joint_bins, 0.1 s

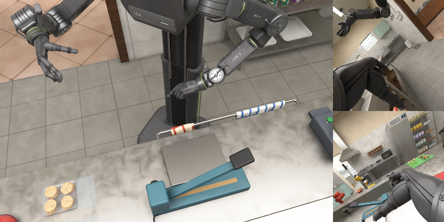R joints 37 39 -18 119 86 -62 61, 475 -69 1342, -23 91 -35, 97 24 -3, 81, tips 13 -10 103, 18 89 104, 3 90 105, -11 90 102, -24 88 86. L joints -58 33 -14 119 -60 17 53, 153 121 924, 32 -32 -89, -55 70 -45, 60, tips 13 11 103, 13 -88 104, 6 -37 62, -8 -34 55, -18 -33 50. Torso joints 930. Camera 813 499 1918, -47 -32 -82, -50 86 -5

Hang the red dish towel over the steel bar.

128 128 128 128 128 128 128 255 128 128 128 128 128 128 128 128 128 128 128 128 128 128 128 128 128 128 128 127 128 129 192 128 128 128 128 128 128 128 128 128 128 128 128 128 128 128 128
